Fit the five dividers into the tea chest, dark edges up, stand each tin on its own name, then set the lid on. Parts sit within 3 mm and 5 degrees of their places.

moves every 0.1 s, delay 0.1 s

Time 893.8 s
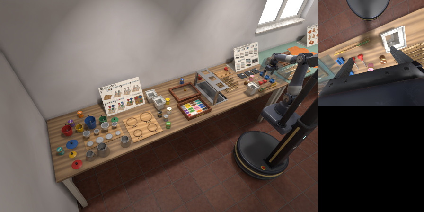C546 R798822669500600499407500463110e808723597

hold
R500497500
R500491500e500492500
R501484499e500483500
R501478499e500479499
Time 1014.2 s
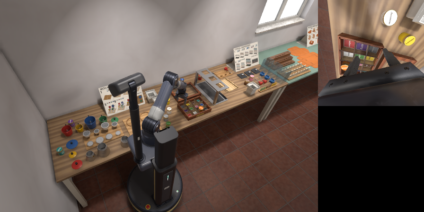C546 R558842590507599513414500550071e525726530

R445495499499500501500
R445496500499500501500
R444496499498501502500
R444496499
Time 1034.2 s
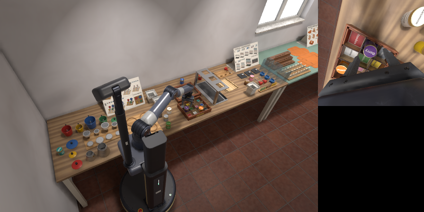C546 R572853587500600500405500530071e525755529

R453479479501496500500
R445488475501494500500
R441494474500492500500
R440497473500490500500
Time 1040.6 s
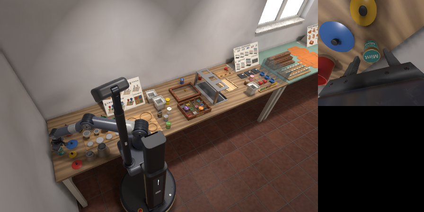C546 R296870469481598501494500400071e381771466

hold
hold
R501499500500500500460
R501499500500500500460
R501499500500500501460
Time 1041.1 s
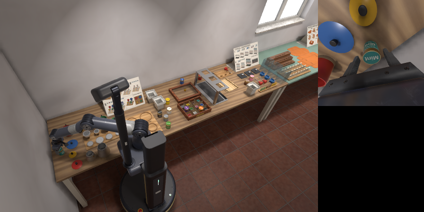C546 R296870469481598501494500400071e381772466

R501499500500500501460
R501499499500500500460
R502499500500500500490
R502495500500500500490
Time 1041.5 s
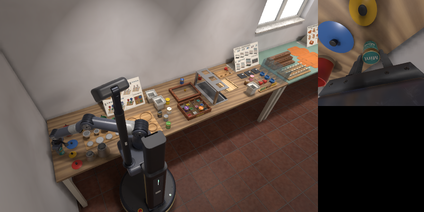C546 R296870469480598501494500400048e381771466

R501486500500500500490
R501474500
R501460500
R504452502500501500500
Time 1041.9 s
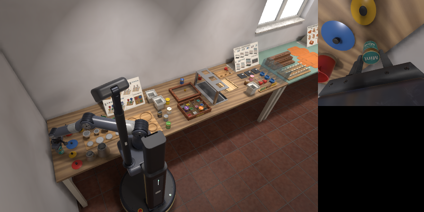C546 R296863469480598501494500400048e383763466

R509448506500503500500
R517452513500505500500
R527460520500508499500
R535472527500510499500
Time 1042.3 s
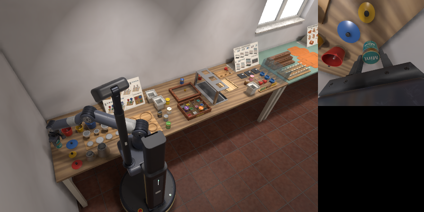C546 R299844472480598502490500400048e388749467

R541482531500511500500
R543491532500511500500
R544495533500512499500
R544498533500512499500
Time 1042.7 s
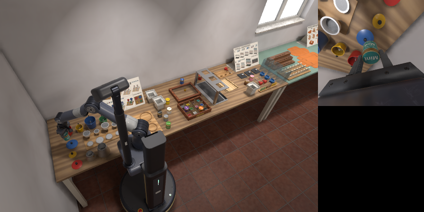C546 R319835486481598505472500404048e401729474

R544499533500511500500
R544499533500511500500
R543499532500511499500
R544499533500512499500
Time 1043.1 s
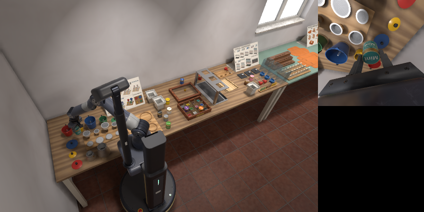C546 R335835499482598508458499409048e408722479

R544499533500511500500
R544499533500511500500
R544499533500512500500
R543499532501512500500
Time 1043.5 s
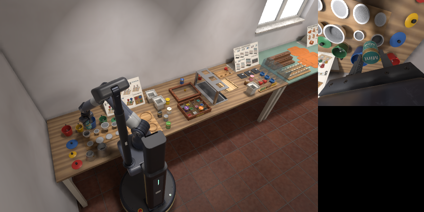C546 R355835513484598511442499418048e418716485

R544499532501511499500
R544499532500510499500
R543499533500510500500
R540500530500508500500
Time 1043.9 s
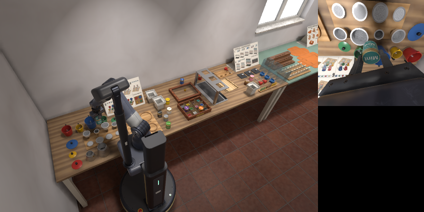C546 R374835527486598513429500429048e427711491

R533499524500505499500
R525499518
R518499513
R510500507
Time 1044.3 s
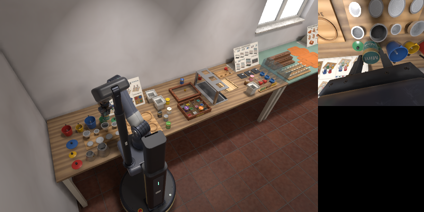C546 R389835539488598514424500436048e435710497

R505499503
hold
hold
hold
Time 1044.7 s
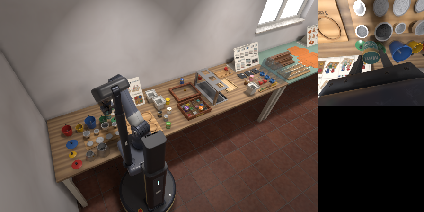C546 R391835540488598514424500435048e435710497

B499498500
B497493500
B495485500
B492477500
B489470500
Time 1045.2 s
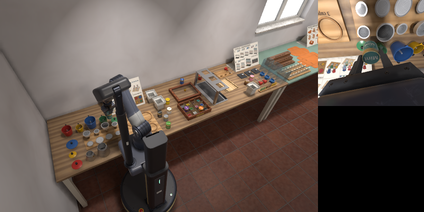C546 R394835541488598514424500435048e439710498

B486462500
B484457500
B482451499
B481446499
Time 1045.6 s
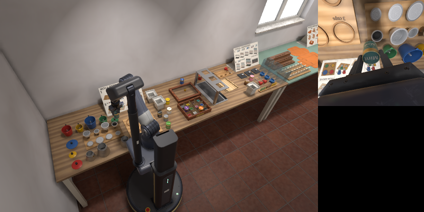C546 R414835543488598514424500435048e462710500

B480442500
B478438500
B476436500
B476434500
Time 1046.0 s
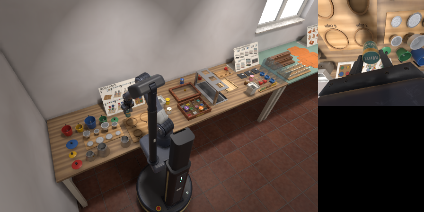C546 R442835547488598514424500436048e490710504

B476434499
B476434499
B477437500
B478439500
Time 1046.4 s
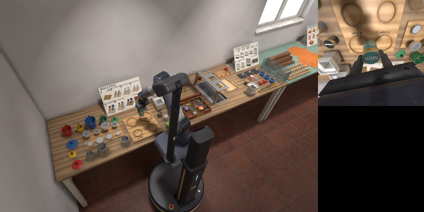C546 R469835550488598514423500436048e513710507

B480444499
B481447500
B483454500
B485459500
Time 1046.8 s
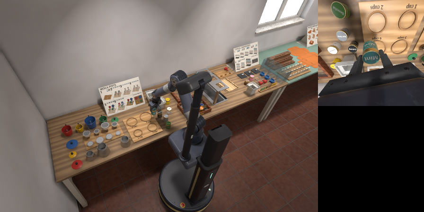C546 R496835554488598514423500436048e540710510

B488465500
B491473500
B493480499
B495488499
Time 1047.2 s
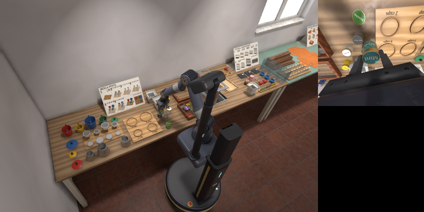C546 R513835556488598514423500436048e558710512

hold
hold
hold
hold
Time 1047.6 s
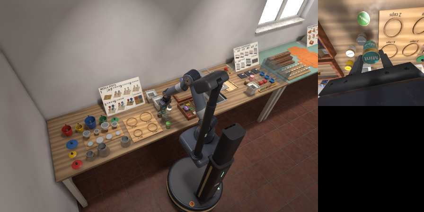C546 R516835556488598514423500436048e559710512

hold
R505500503
R512500508
R522501515500502500500
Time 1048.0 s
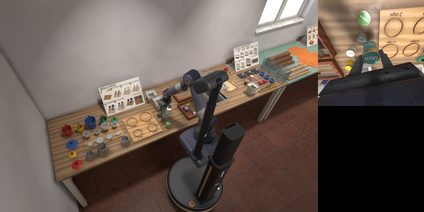C546 R518835558488598514423500436048e560710513

R532503523500505500500
R540504529500508500500
R544504532500510500500
R544504531500511500500
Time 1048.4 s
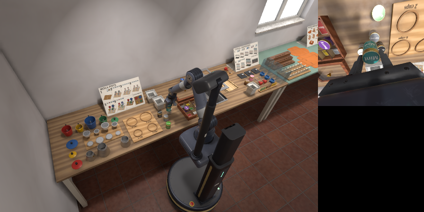C546 R531837568489598515418499443048e565710518

R544504531501512499500
R544504532501513499500
R545504533500513500500
R544504532500512500500
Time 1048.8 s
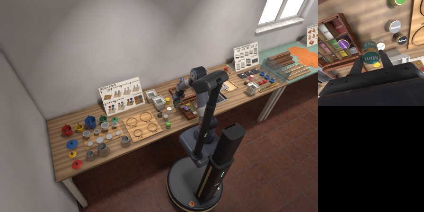C546 R553839583492598517408499461048e576712528

R545504532501512499500
R544504531501512499500
R544505531500513500500
R544504531500513500500
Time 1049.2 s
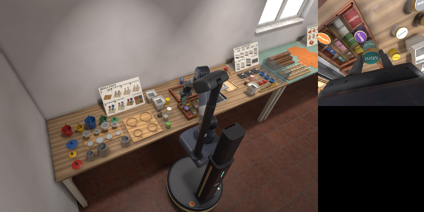C546 R570841595495598518403500477048e582715534

R544504532500512499500
R544504532501512499500
R544504531501512500500
R544504531500512500500
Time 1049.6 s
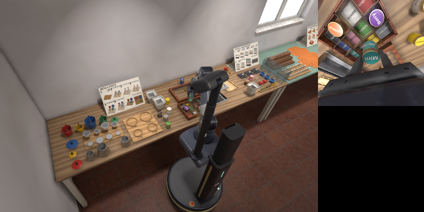C546 R589843610499598519400500495048e591721542

R543504530500511500500
R540504528501509499500
R536503525501506499500
R526504518
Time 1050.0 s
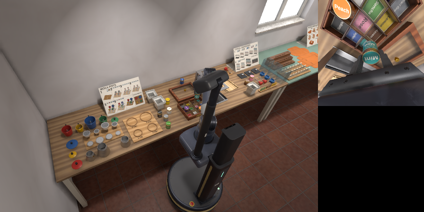C546 R608845623502598518401500511048e601729549

R516505511500501500500
R508506505
R503506501
R500505499
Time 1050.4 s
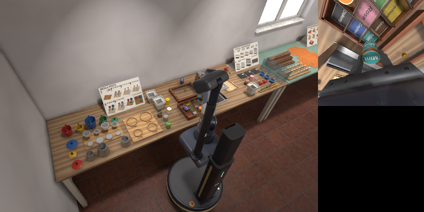C546 R614849627502598518401500512048e605735553

R499502499
hold
R500500499
hold
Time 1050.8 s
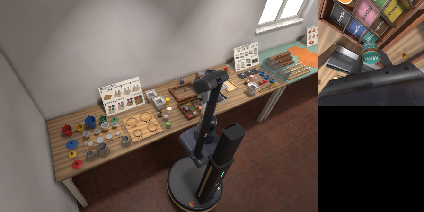C546 R614849627502598518401500512048e605736553

hold
hold
R500506499501500500500
R500515498
R500523497
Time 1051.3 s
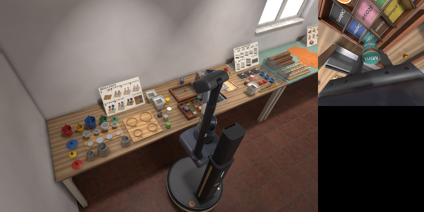C546 R614852627502598519401500512048e605736554

R501528497501500500500
R501528498
R500525499
R500516499
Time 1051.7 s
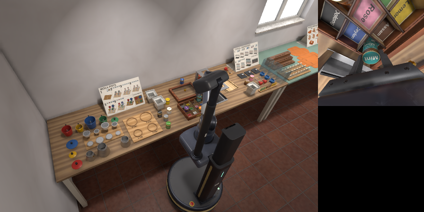C546 R614864626502598519401500512048e606743557

R500510499
R500504499
hold
hold
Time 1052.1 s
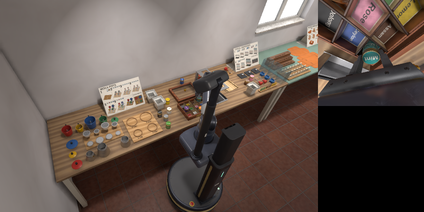C546 R614868626502598520401500512048e606747559

R500500499500500500524
hold
hold
hold
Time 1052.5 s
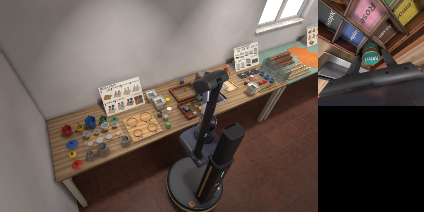C546 R614868626502598520401500512067e606747559

hold
hold
R500496499
R500492499
R500484499
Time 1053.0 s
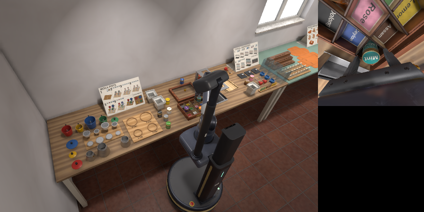C546 R614867626502598520401500512072e606746559

R499473499
R492465496499499500500
R481464490499497500500
R470469484499495500500
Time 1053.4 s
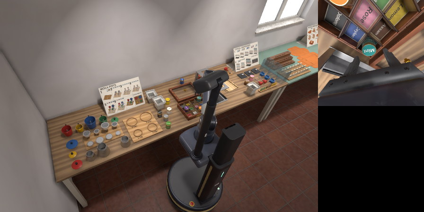C546 R610853625502598519401500510072e603736554

R459477479498494500500
R454487477497493500500
R452494476497492500500
R452498475496491500500
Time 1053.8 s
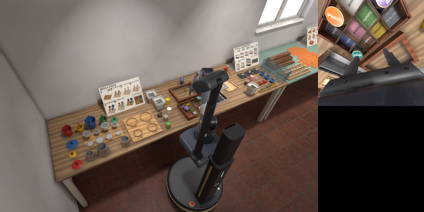C546 R591847615501599516400501500072e593727548

R452499475496491500500
R453499476497492501500
R452499475497492501500
R452500475497492500500
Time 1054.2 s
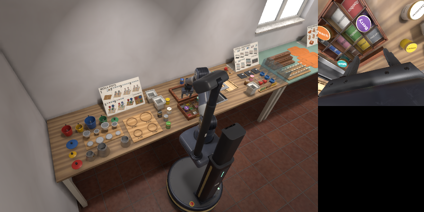C546 R572846606499599512401500488072e585725545

R452500475497492500500
R453499476497492500500
R453499476497492500500
R452499475497491500500
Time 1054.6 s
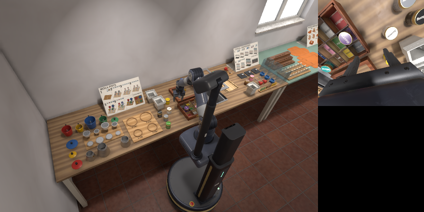C546 R548847594499600506403500474072e570724540

R453500476498491500500
R453500476498492499500
R454501476497492499500
R455505476497492500500
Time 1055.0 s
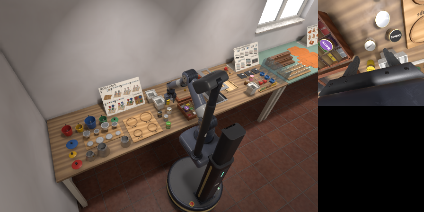C546 R529847586500600503407501463072e561725536

R456510476498493500500
R461515480498495500500
R473520486
R486521492
